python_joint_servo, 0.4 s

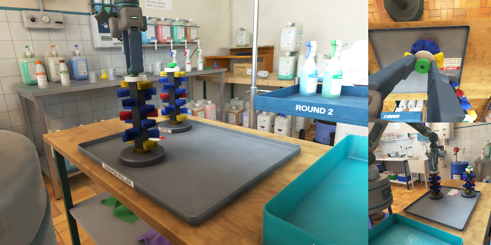R joints -12 32 98 0 50 53, 585 113 262, 0 0 -100, 66 75 0, 31. Torso joints 275. Camera 15 -298 303, 87 41 -28, 41 -91 -4
arm.servo_j([-0.202, 0.566, 1.703, -0.001, 0.870, 0.924])
arm.gripper.move(0.031)
torso.move(0.275)

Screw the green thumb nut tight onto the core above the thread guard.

arm.servo_j([-0.176, 0.567, 1.701, 0.004, 0.861, 1.797])
arm.gripper.move(0.027)
